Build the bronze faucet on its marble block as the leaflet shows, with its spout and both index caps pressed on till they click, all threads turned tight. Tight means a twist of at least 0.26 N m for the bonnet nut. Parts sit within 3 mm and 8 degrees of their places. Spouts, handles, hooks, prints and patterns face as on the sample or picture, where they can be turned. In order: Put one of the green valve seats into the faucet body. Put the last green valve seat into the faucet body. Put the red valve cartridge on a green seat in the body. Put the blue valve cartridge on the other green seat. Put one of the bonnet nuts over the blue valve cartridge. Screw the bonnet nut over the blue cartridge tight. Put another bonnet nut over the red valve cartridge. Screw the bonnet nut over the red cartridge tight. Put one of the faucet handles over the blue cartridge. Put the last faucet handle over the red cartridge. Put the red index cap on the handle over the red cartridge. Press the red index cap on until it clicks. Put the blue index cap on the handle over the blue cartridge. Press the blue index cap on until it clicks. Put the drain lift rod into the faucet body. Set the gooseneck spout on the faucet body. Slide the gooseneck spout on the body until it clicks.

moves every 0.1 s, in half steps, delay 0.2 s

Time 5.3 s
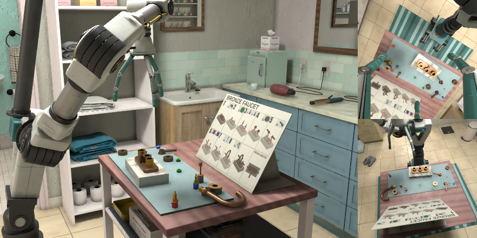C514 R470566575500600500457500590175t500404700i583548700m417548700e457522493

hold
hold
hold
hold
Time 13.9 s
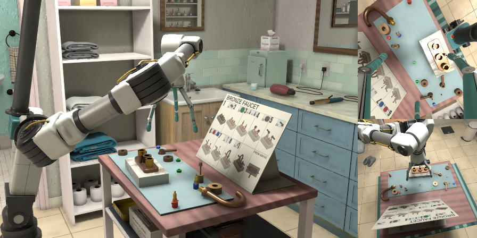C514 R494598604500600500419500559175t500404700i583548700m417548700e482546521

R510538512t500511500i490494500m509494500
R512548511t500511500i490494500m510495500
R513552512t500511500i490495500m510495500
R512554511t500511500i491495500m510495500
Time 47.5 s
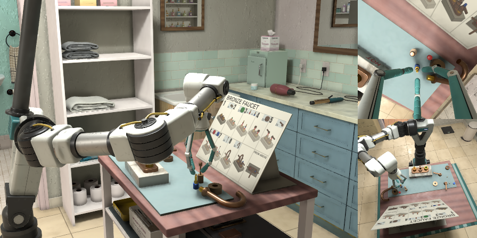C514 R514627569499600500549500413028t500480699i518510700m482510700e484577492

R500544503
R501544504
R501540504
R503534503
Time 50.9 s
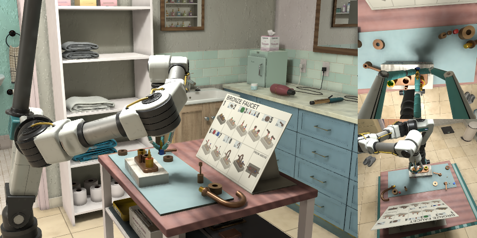C514 R481614597501600500480500402009t500490698i510505699m490506699e489564513

R427496565501542502500
R452516546501526502500
R477528525i484493494
R492526509
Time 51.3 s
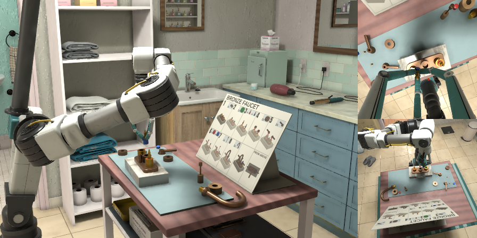C514 R467609609501600500451500413009t500490698i510505699m490506699e488555526

hold
hold
hold
hold
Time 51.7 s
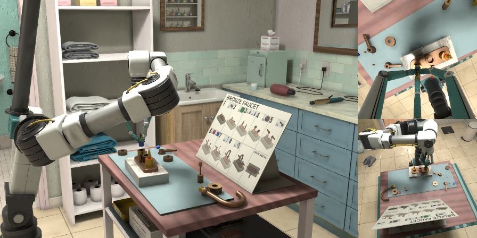C514 R463612612500600500446500416009t500490698i510506699m490506699e488556529

R504504505500506503500
R505506506501510504500
R504508505501510504500
R503508503
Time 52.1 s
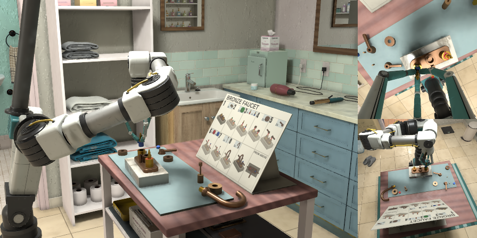C514 R463612612500600500445500416009t500490698i510506699m490506699e488556529

hold
hold
hold
hold
hold
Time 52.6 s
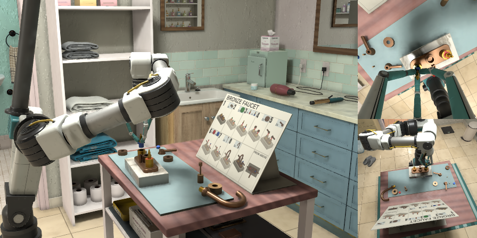C514 R463613612498600501442500419009t500490698i510506699m490506699e488557528

R501504504
R501508504500502500500
R501512504
R503516503
R503518503
R503518503
R501518504
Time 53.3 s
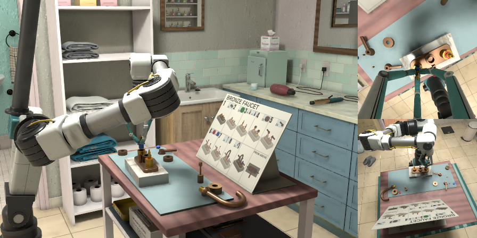C514 R463615612498600501441500419009t500490698i510506699m490506699e489557528

R501516504
R501516504
R503518503
R503520503
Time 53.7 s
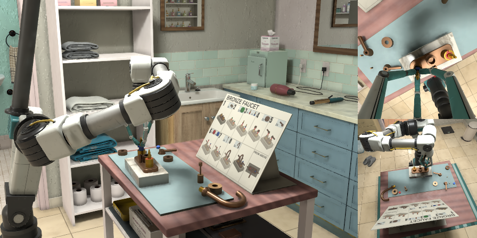C514 R463617612498600501441500419009t500490698i510506699m490506699e489558528

R503520503
R501518504
R501518504
R501518504
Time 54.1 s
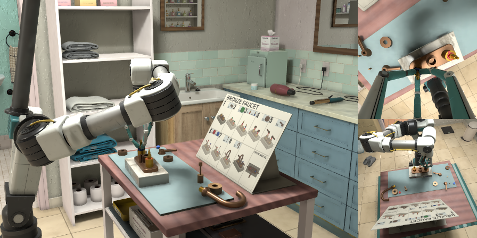C514 R463619612498600501441500419009t500490698i509506699m490506699e490560528

R501520504
R503520503i484494494m516492493
R503520503
R503520503
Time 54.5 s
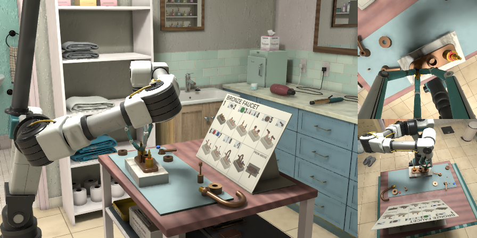C514 R463621612499600501441500419009t500490698i509506698m490506698e490560528

Ri485490494m516491494
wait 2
R503512503t500505498i492495497m508495497
R503506503t500501500i500500501m500500501
Rt500499500i501501500m499501500
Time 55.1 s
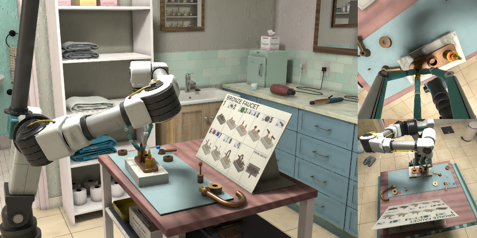C514 R463621612499600502441501419009t500490698i510506698m490506698e490561528

Rt500498500i502501500m499501500
R500506503t500498500i503501500m498501500
hold
Ri502501501
hold
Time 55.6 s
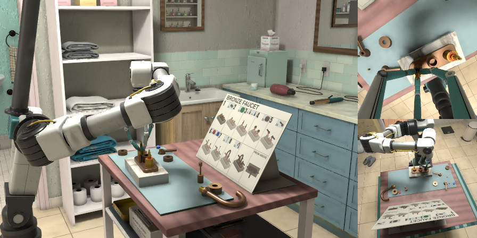C514 R463621612498600501441500419013t500488698i511507697m489507698e490561528

R501496502t500491501i507505502m493504501
R503480503t500482501i515509502m485508501e492476488
R499452508498494501500t500479501i523513502m481511501e488464495
R493420516498482501500t500487501i514507501m488507501e481450508
R480424541500464500500i505502500m495503501
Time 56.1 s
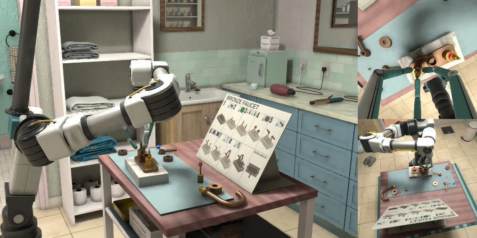C514 R464619612498600501441500419037t500475699i521513699m479513699e490560528

R463462574499444498500
R449510601499430498500m501499500
R442544614499422498500
R441558616500420500500
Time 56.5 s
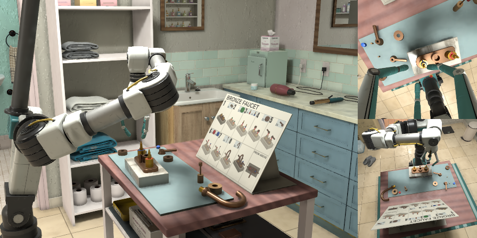C514 R460609619498600500461500408056t500466700i530518700m470518700e488554535

R439564614502418499500
R441568613502418499500e475520613
R440568611502418499500
R443570606502424499500
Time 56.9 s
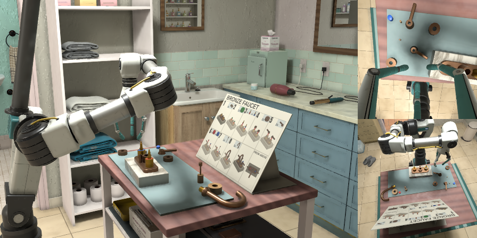C514 R450618639499600499507499400056t500466700i530517700m471517700e486559557

R448572596503432500500
R460572576503448500500
R476564549
R489548525
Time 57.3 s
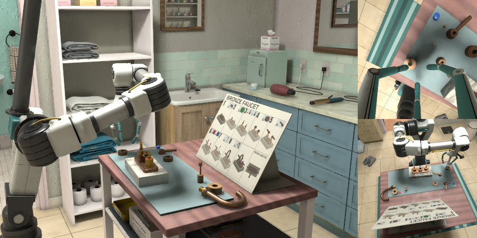C514 R441628654500600499544499410056t500466700i530517700m471517700e482565576

R498528510
hold
hold
hold
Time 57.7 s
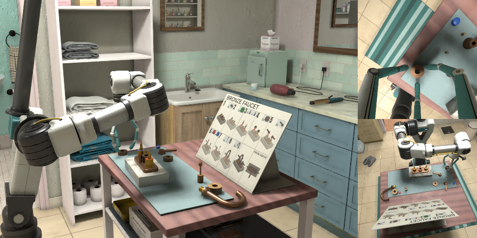C514 R438637660500600500556500417056t500466700i530517700m471517700e480570582

R501506504500496500500
R501508504500490500500
R500512506500486500500
R500516506500486500500
R498520504500490500500
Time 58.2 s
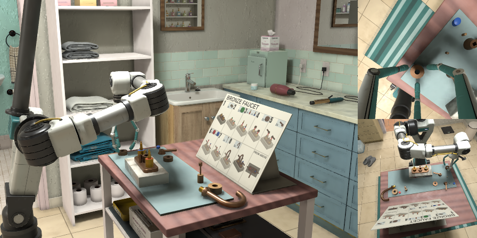C514 R438637660500600500557500418056t500466700i530517700m471517700e480570582

R500522503
R500518503
R503512503
hold
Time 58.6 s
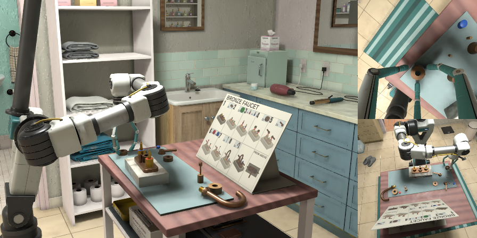C514 R438639660500600500563500422056t500466700i530517700m471517700e480572582

hold
hold
Rt500505500i495497500m505497500
hold
Rt500506500m505497500
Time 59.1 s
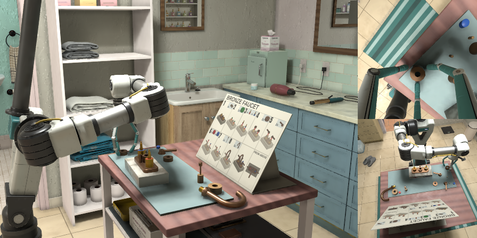C514 R438641660500600500563500422056t500466700i530517700m471517700e481572582

Rt500505500i495497500m505497500
Rt500505500i495497500m505497500
Rt500505500m505497500
Rt500505498i494497498m506496498
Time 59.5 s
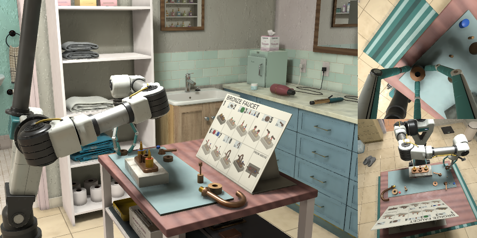C514 R438641660500600500563500422042t500473700i525514700m476514700e481572582

Rt500515495i481489493m519489493
Rt500525491i469482487m531482486
Rt500527490i465480485m535480484
Rt500526491
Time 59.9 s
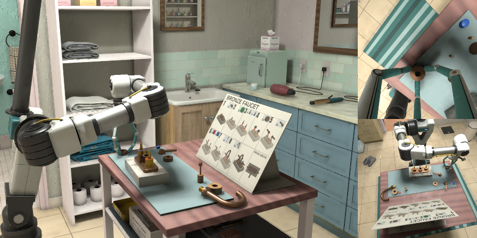C514 R438641660500600500563500422037t500476699i522513699m478513700e481572582

Ri465480485
hold
hold
R501488502
R505470496500496500500
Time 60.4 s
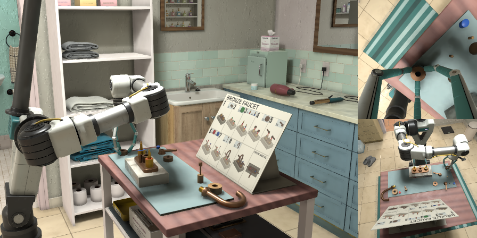C514 R438640660500600500563500422035t500478698i522513699m479512699e481572582

R516446479500484500500
R528432455500470500500t500524492i464481484
R540426430498454501500
R548430412498444501500
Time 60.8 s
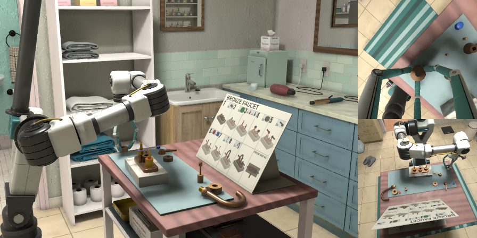C514 R439635658500600500566500425035t500478698i522513699m479512699e481570581

R553434402498440501500
R558438398499438498500m536481484
R558438398499438498500e521460388
R558438398497436500500e512452385
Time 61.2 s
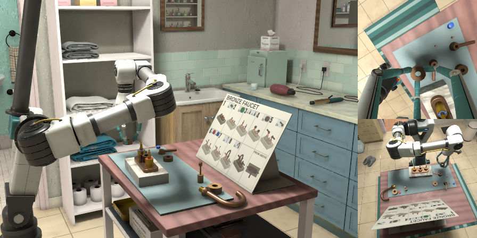C514 R447622643500600501586500450035t500478698i521513699m479512699e486567567

R557436400497436500500e503442377
R555442401498438501500e498450383
R550466410498444501500m536482484e499472391
R543492424498454501500e498484405
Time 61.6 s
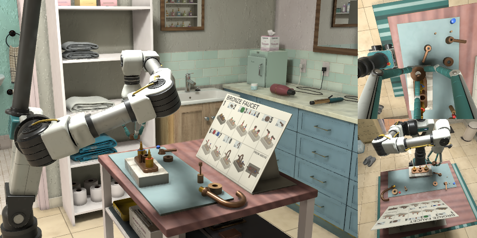C514 R456611625500600501599500485035t500478698i521513699m479512699e490562548

R530520451497468500500e496484430
R516532479e496486459
R505528496
hold
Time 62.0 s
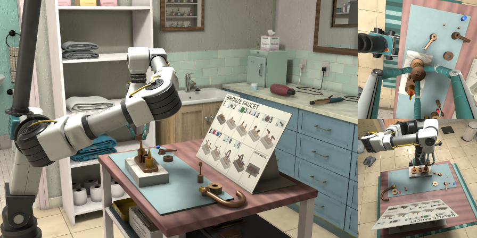C514 R463610612500600500600500510035t500478698i522513699m479512699e490559532

hold
hold
hold
hold
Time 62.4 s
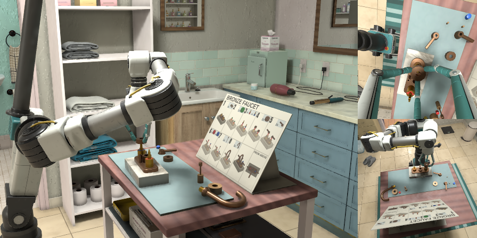C514 R463612612500600500599500511035t500478698i522513699m479512699e489559530

R501506502503500500500
R501510502508500501500
R501516502t500523493i464482484m537483484
R501520502
R501524504
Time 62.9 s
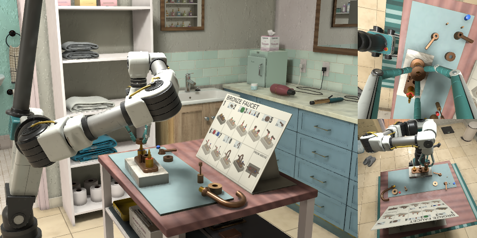C514 R463613612500600502599500511035t500478698i522513699m479512699e490560529

R501526504
R503528503
R501526502
hold
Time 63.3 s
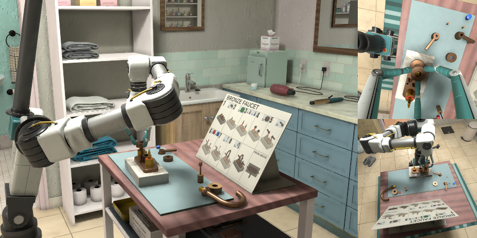C514 R463617612500600504599500511035t500478698i522513699m480513699e490562528

R501510504
hold
hold
hold
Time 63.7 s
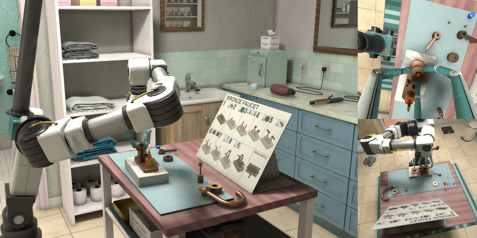C514 R463619612500600504599500511035t500478698i522513699m480513699e491563527

R500502503
R500504503
R501506502
R501510502t500522493i463483484
R501510502
R501512504
